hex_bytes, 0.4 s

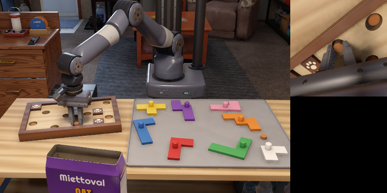R -254 650 1113, 0 100 0, -98 0 19, 20. Base. Camera 1548, 0 44 90, 100 1 0

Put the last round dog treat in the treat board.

8018058007FF7F37FFAE3800800800
